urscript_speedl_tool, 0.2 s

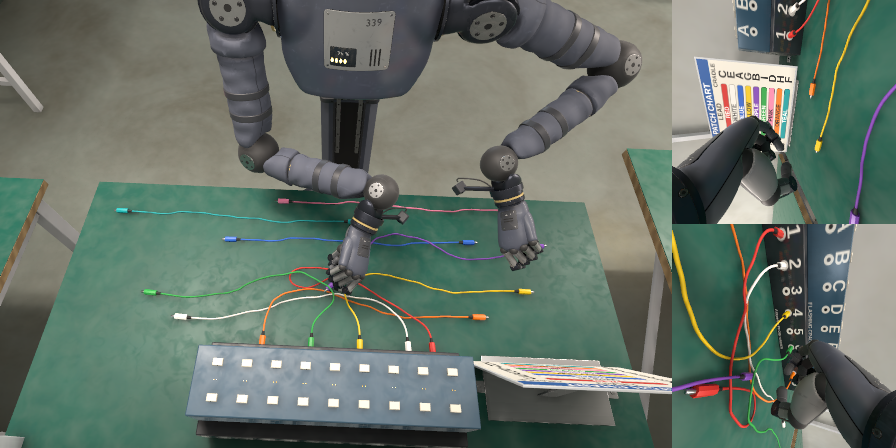R 3 888 359, -68 72 -13, 18 0 -98, 9, tips 18 30 106, 17 65 108, 7 43 74, -10 40 66, -22 39 60. L 433 852 397, 66 72 -21, 30 0 95, 9, tips 18 -30 106, 17 -65 108, 7 -43 74, -10 -41 66, -21 -39 60. Base. Camera 1760, 2 87 49, 100 -2 0

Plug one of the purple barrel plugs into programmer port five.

speedl(in_tool([0.002, -0.002, 0.004, -0.02, 0.02, -0.04]), a=5) # right
rq_move(229) # right
set_thumb([0.000, 0.000, 0.000]) # right
set_index([0.000, 0.000, 0.000]) # right
set_middle([0.000, 0.000, 0.000]) # right
set_ring([0.000, 0.000, 0.000]) # right
set_little([0.000, 0.000, 0.000]) # right
speedl(in_tool([0.000, 0.000, 0.000, 0.00, 0.00, 0.00]), a=5) # left
rq_move(230) # left
set_thumb([0.000, 0.000, 0.000]) # left
set_index([0.000, 0.000, 0.000]) # left
set_middle([0.000, 0.000, 0.000]) # left
set_ring([0.000, 0.000, 0.000]) # left
set_little([0.000, 0.000, 0.000]) # left
set_base([0.000, 0.000, 0.00])
